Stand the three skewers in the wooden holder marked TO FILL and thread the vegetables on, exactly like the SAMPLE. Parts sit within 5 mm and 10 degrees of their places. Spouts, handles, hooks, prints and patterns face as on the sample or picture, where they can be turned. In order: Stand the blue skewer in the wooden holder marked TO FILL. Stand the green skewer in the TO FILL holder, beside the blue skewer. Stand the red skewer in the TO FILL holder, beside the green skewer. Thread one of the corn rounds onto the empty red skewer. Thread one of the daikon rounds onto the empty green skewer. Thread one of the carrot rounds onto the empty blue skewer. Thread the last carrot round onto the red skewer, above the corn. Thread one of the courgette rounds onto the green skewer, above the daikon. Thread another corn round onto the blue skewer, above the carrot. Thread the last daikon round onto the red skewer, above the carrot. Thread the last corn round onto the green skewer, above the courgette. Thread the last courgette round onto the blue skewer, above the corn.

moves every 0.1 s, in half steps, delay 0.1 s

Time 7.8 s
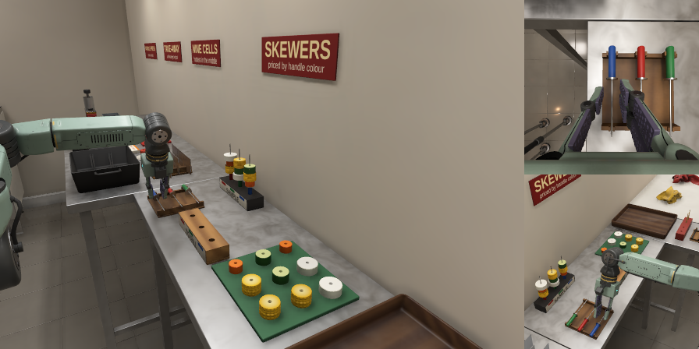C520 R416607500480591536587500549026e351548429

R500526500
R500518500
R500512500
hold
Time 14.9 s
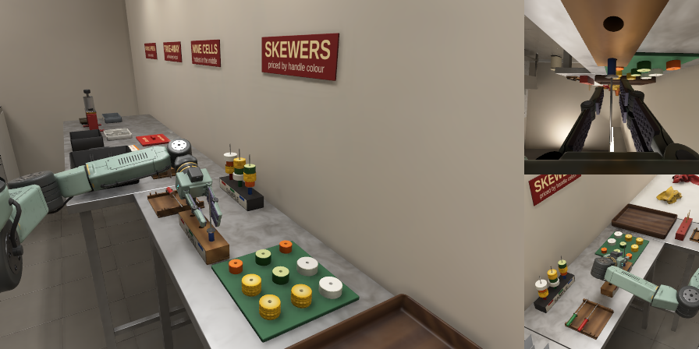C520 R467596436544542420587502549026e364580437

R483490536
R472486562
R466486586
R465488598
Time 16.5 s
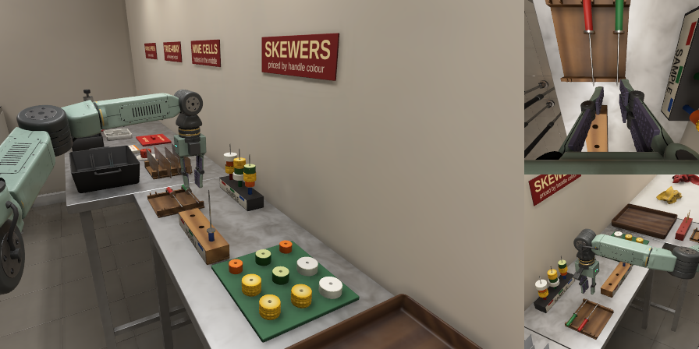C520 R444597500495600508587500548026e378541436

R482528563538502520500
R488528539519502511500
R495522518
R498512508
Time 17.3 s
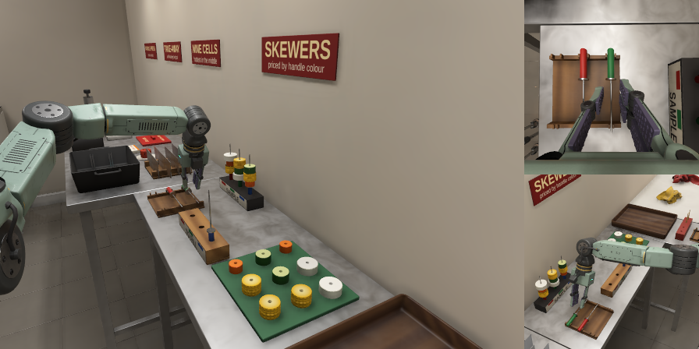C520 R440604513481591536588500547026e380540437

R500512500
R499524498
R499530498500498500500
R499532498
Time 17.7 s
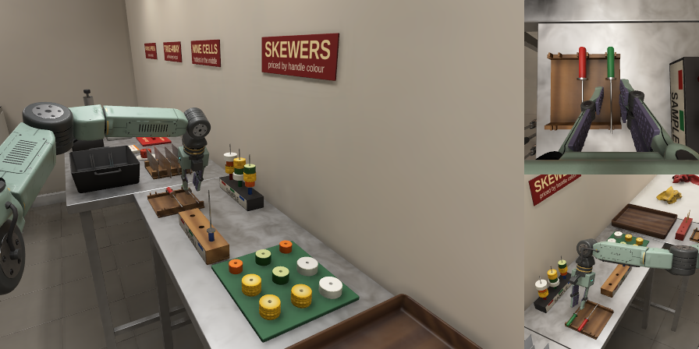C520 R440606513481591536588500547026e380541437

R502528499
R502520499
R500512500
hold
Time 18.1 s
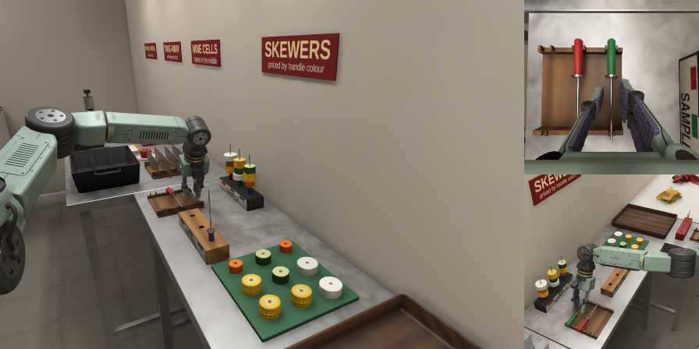C520 R440612513480591536588500548026e380544438

hold
hold
R500500500500500500474
hold
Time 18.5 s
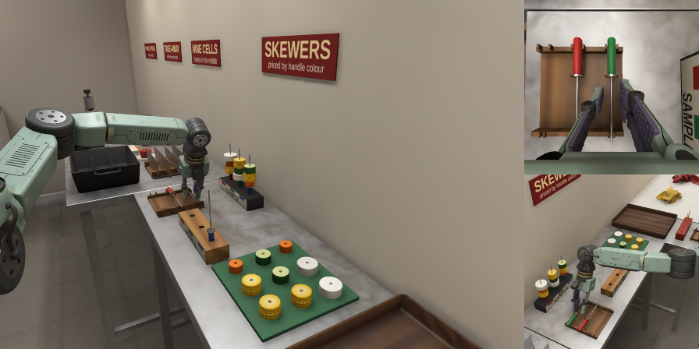C520 R440612513480591536588500548026e380544438

hold
hold
hold
hold
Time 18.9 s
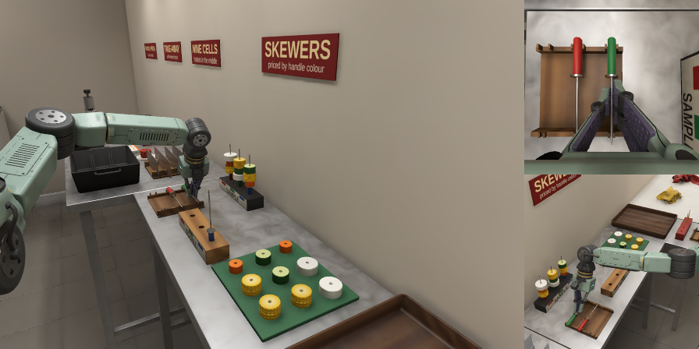C520 R440612513480591536588500548003e380544438

hold
hold
hold
hold
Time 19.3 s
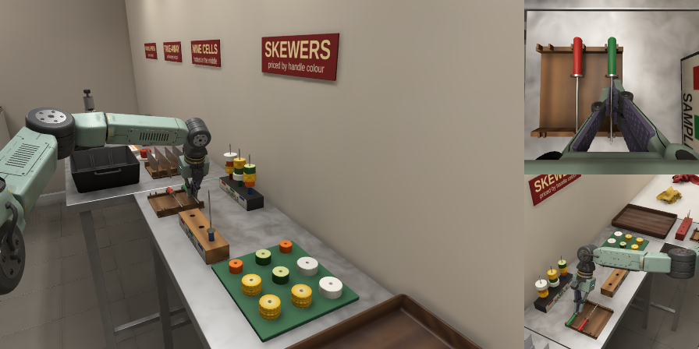C520 R440612513480591536588500548002e380544438

R500494500
R500486500
R502472496
R503454491
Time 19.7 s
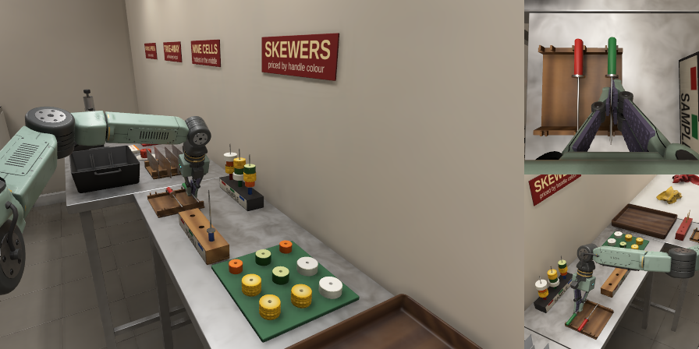C520 R440611513480591536588500548002e380543438

R506440477488500493500
R513432458470500484500
R517436440453500474500
R522448429443500469500
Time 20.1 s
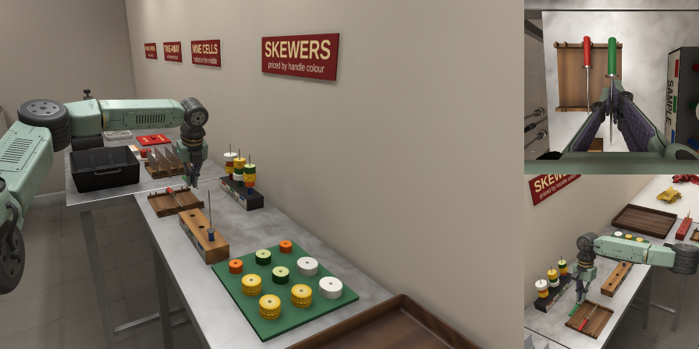C520 R442598507487596524588500548002e379539436

R523456419435500464500
R527464414432500464500
R527470412432500464500
R529474411432500464500
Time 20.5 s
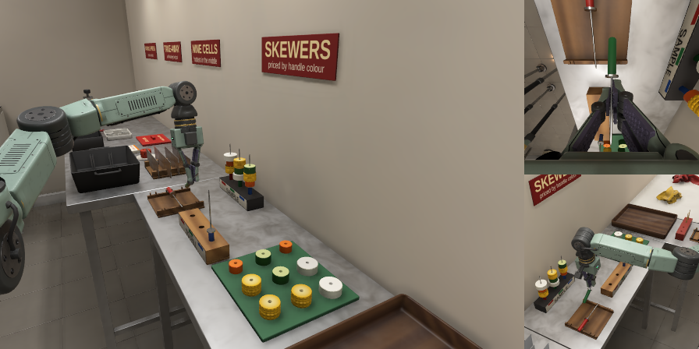C520 R447589488515596475587499549002e378545438

R528476409432500464500
R524478411432500464500
R525480408432500464500
R524482411435502464500
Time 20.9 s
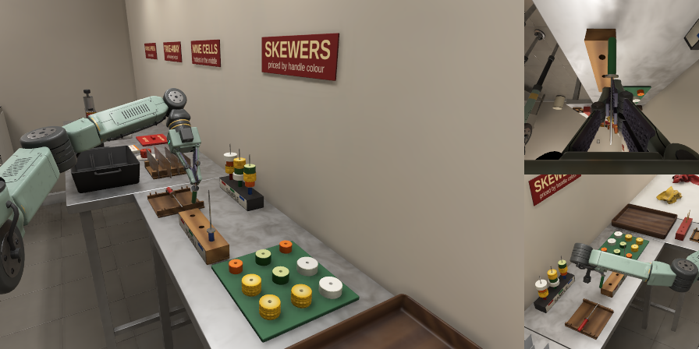C520 R452584472534573440587499549002e376554439

R524488414444502470500
R521498423463500481500
R517508443482500491500
R509514467
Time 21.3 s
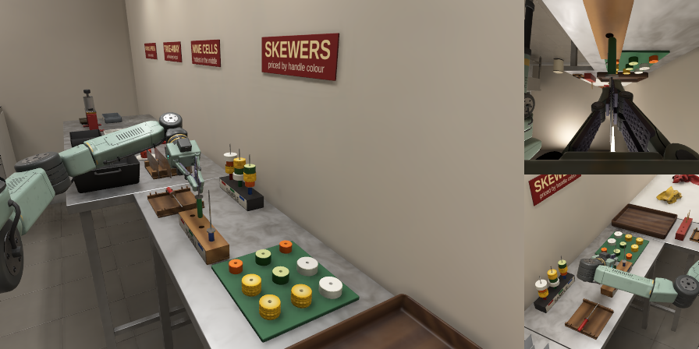C520 R457582455544543421587500548002e369569439

R504516485
hold
hold
hold
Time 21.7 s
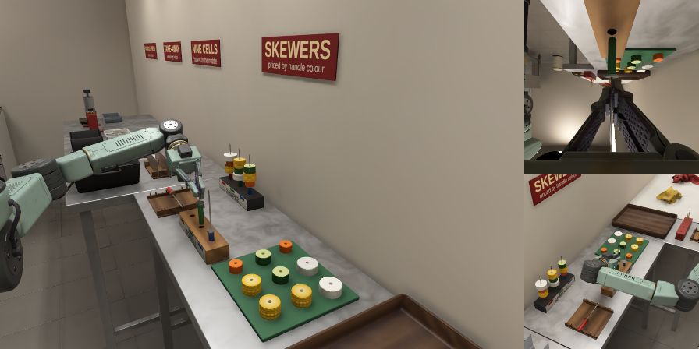C520 R458585452544541420588500548002e367573438

R500504500
R500508500
R498510501
R498510501
R500512500
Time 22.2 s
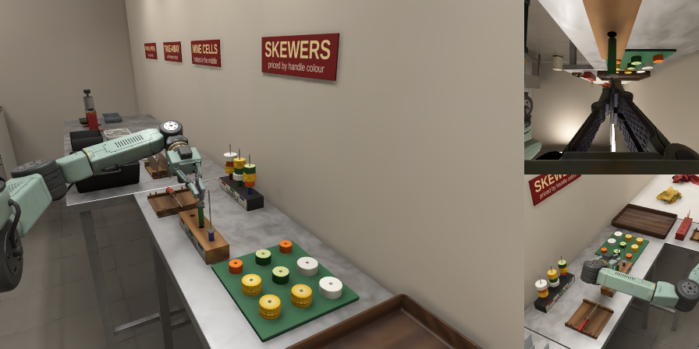C520 R458586452544541420588500548002e367573438

R500512500
R500512500
R500512500
R502512499498500501500
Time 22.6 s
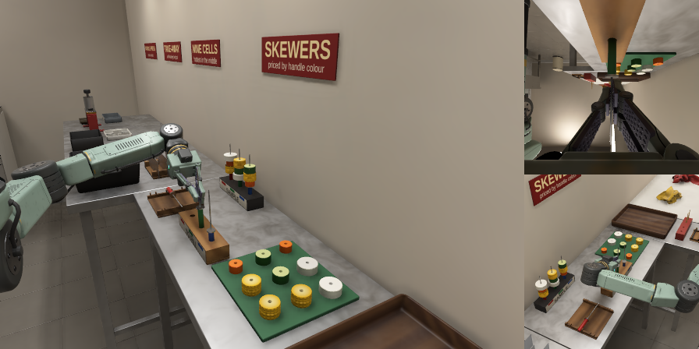C520 R458588452544541420588500548002e367575438

R502510499
R501510502
R501512502501500502500
R500512500
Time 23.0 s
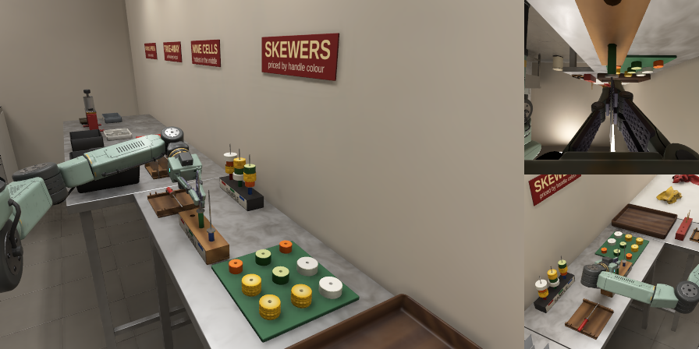C520 R458591452544541420588501548002e367576438

R500512500
R500512500
R500512500498500501500
R500512500
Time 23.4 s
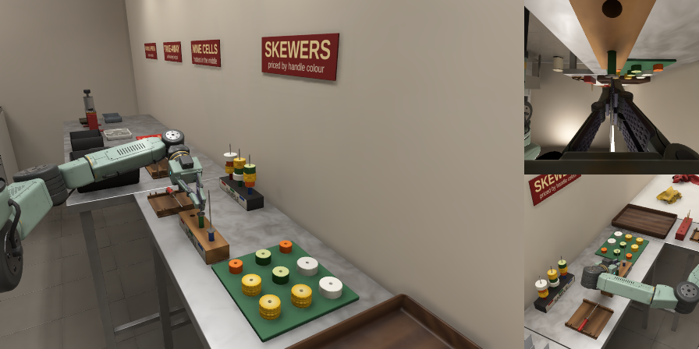C520 R458593452544542420588501548002e367577438

R500512500
R500510500
hold
hold
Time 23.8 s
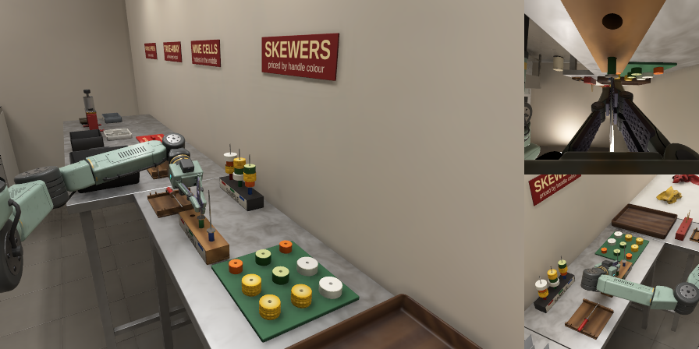C520 R458596452543541420588502548002e367578438

R500500500500500500520
hold
hold
hold
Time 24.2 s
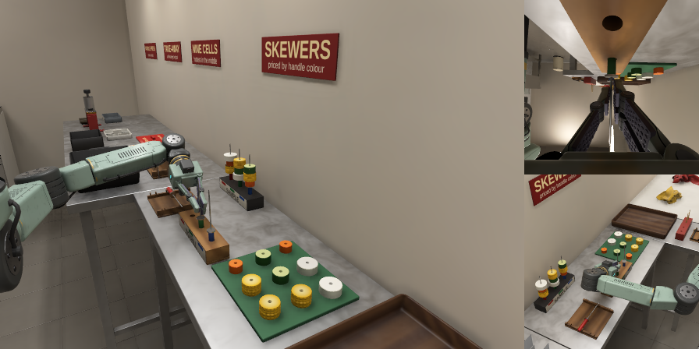C520 R458596452543541420588502548009e367578438

hold
hold
hold
R496498508
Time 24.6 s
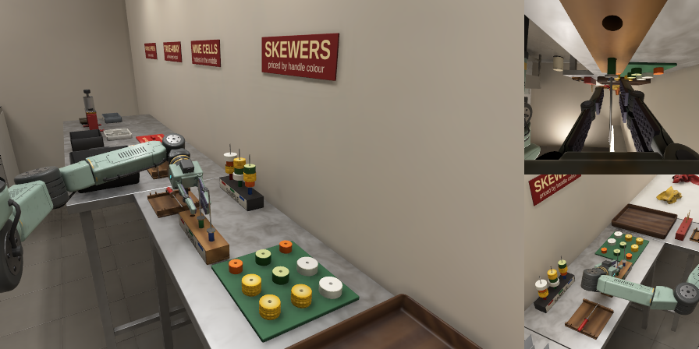C520 R458596452543541420588502548026e367578438

R489492519
R477486542503500501500
R466484561507500503500
R461488575525500512500
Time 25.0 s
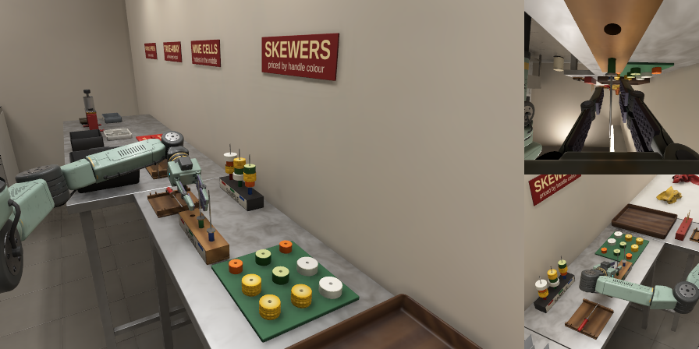C520 R456594456543542420588502548026e368576439

R459496576547500526500
R458500574564500534500
R459502571569500538500
R460506573572502538500
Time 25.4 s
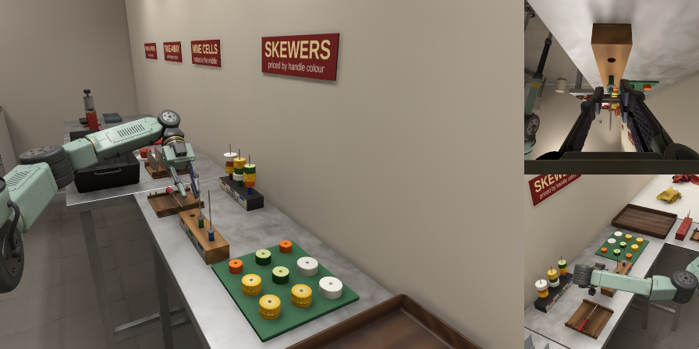C520 R447593472535567435587501549026e372563440

R460508573572502538500
R458510574572502538500
R458512574572500538500
R460516570572500538500
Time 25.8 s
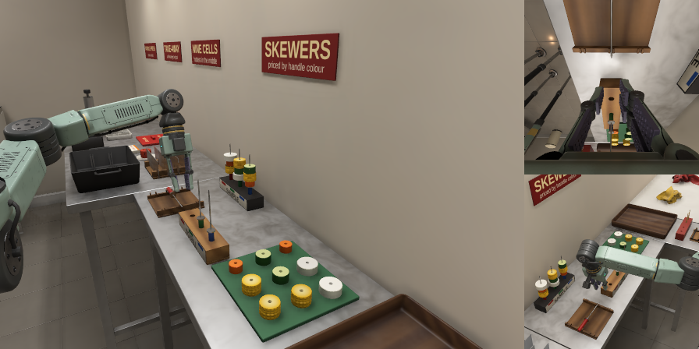C520 R439594487512597477588500548026e369547436

R460520570572502538500e482462481
R465524562560502532500e487496495
R470530559548502525500e490508499
R479532541529500514500
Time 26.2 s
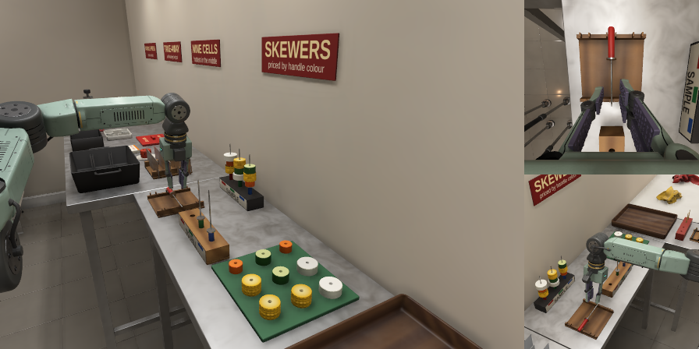C520 R431598501487596524588500548026e366540433

R487528521
R494518506
hold
hold
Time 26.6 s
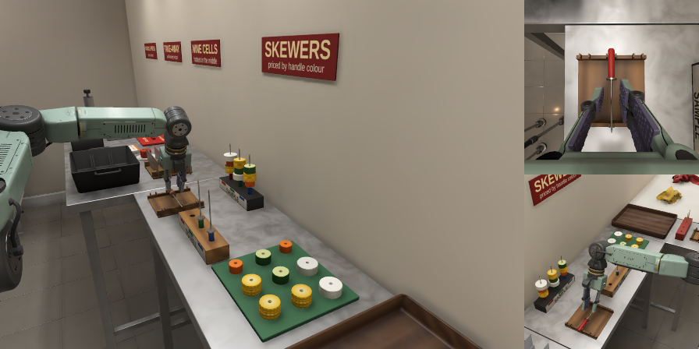C520 R428603506481591536588500548026e365542433

hold
R501506502
R501512502
R502524499500498500500
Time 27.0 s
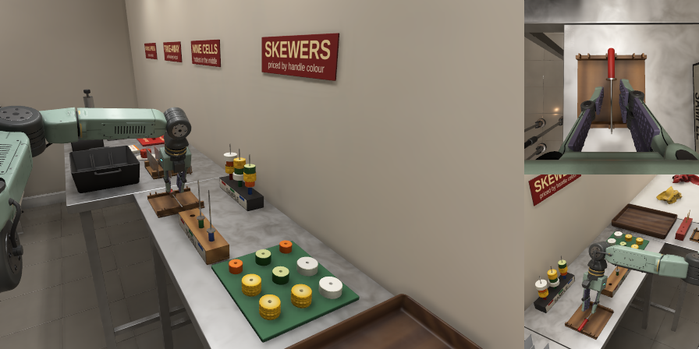C520 R428604507481591536588500548026e365542433

R502530499
R500532500
R500526500
R500520500
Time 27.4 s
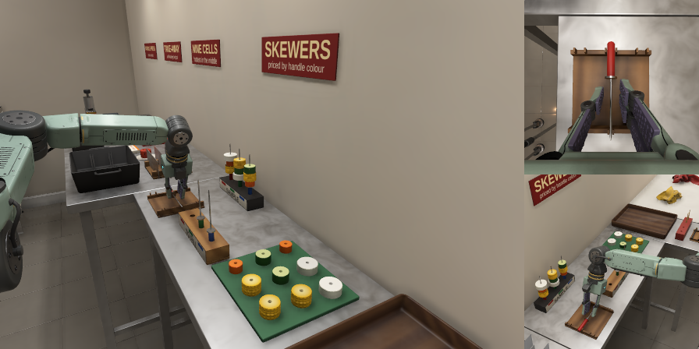C520 R428610506480591536587500549026e365545434

R500512500
hold
hold
hold
R500500500500500500474
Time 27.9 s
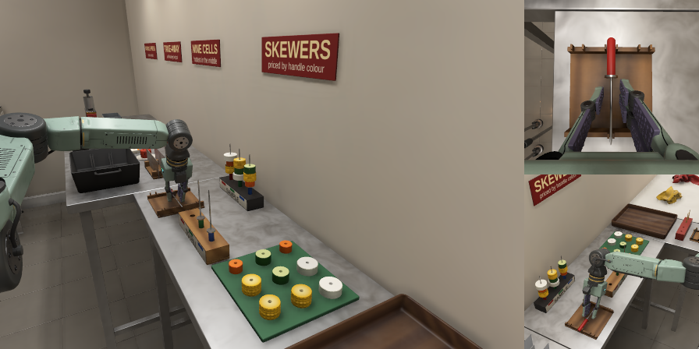C520 R428612506480591536587500549026e365546435

hold
hold
hold
hold
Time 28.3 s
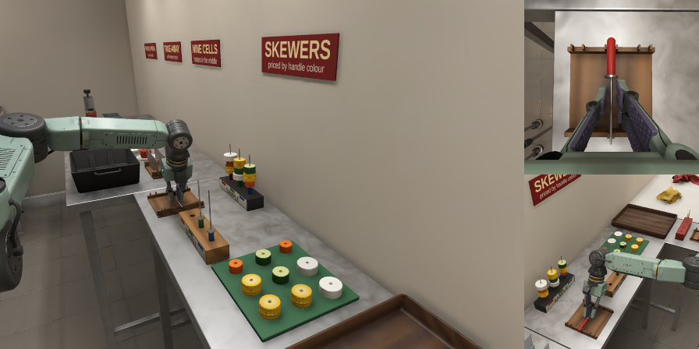C520 R428612506480591536587500549010e365546435

hold
hold
hold
hold
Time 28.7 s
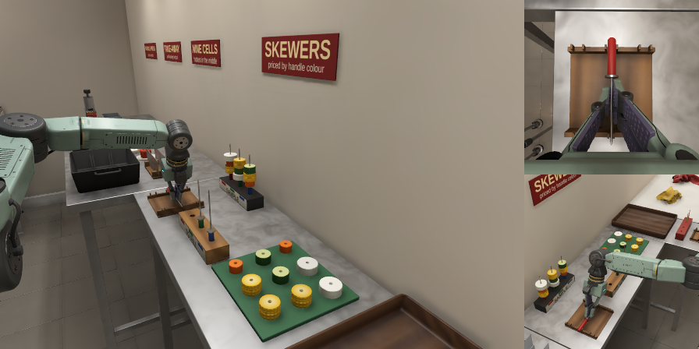C520 R428612506480591536587500549003e365546435

hold
R500494500
R500484500
R502466496495500496500
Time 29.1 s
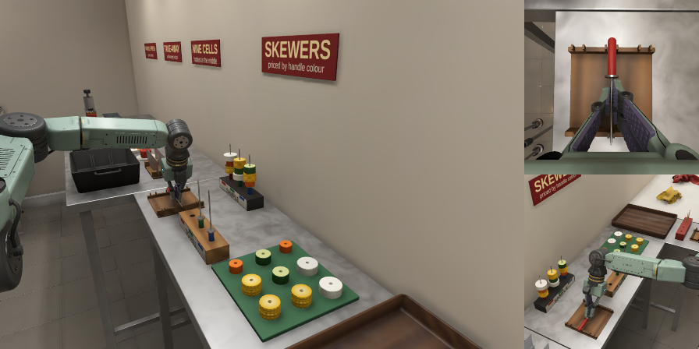C520 R428612506480591536587500549002e365546435

R506448491488498489500
R509440484470496477500
R512442475450496461500
R518450466438494450500
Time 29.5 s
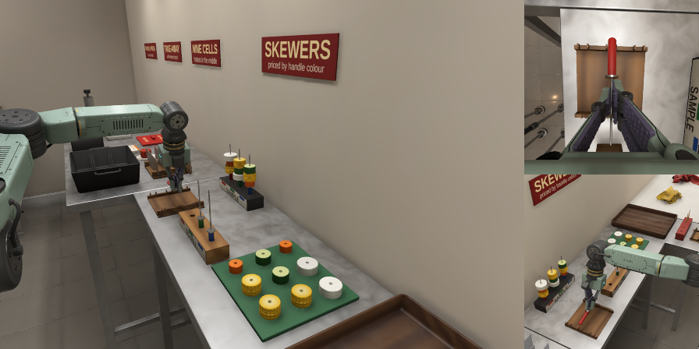C520 R429601504491597521586497550002e365544434

R524456460431492448500
R528458452426492448500
R529464449425494449500
R529468447426496451500
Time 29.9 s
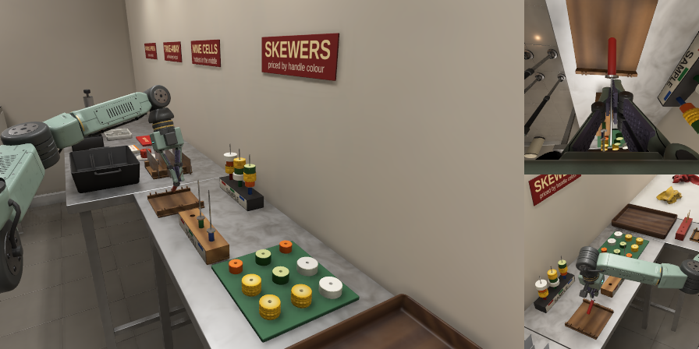C520 R434591495528592474581492558002e368551437

R531472445424496452500
R534472439428498457500
R538474428437498463500
R541478422454500475500
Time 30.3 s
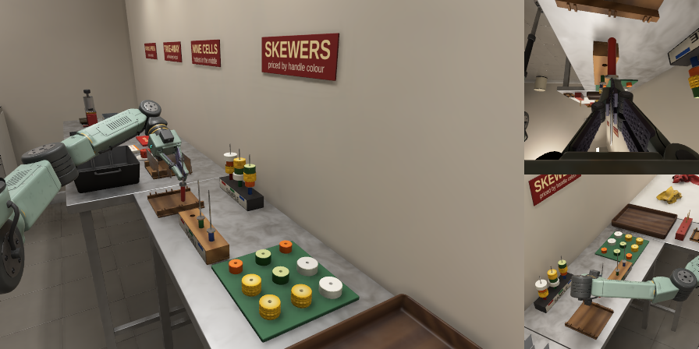C520 R441585484553556436578497563002e374564440

R541486422477500487500
R532498437
R518514462
R508518483
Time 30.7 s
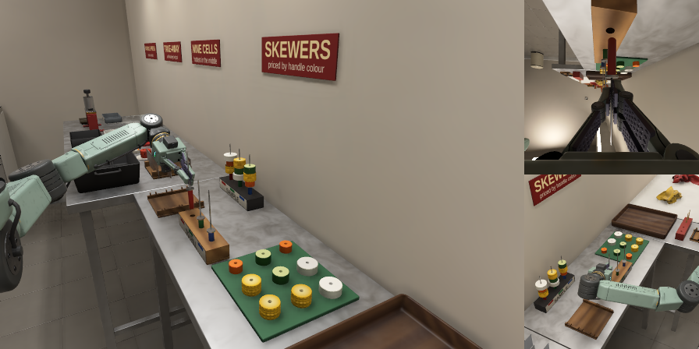C520 R448583469558541429578500563002e366574438

R504514495
hold
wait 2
R500502500
R498506501
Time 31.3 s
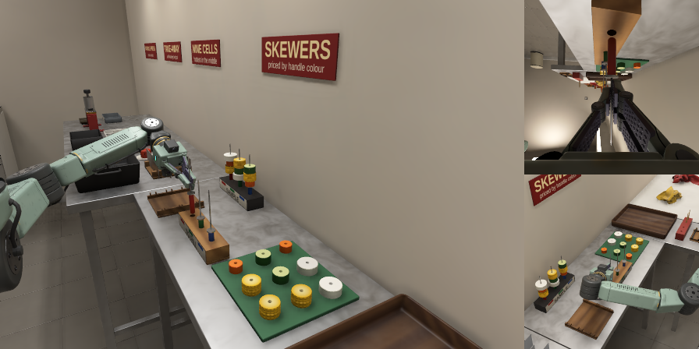C520 R448585468558541429578500563002e364576437

R498510501
R498512501
R500510500
R500510500
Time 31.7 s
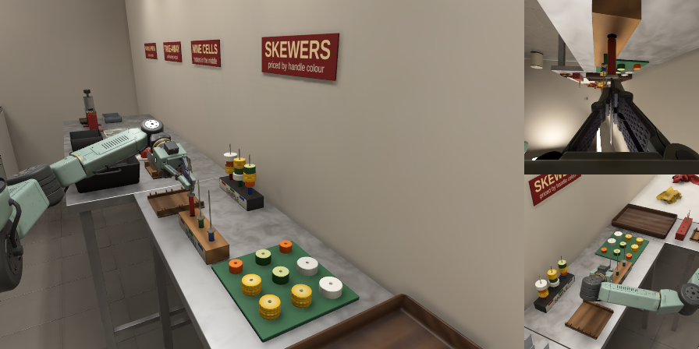C520 R448587468558541429578500563002e364577437

R500512500
R500512500
R500512500
R500512500
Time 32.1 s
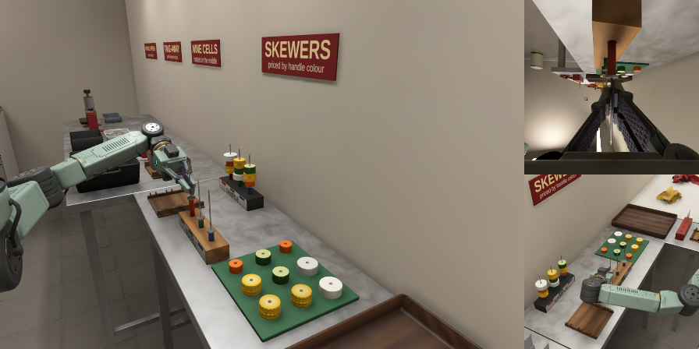C520 R448589468557541429578500563002e364578437

R500512500
R501512502
R501512502501500502500
R502512499
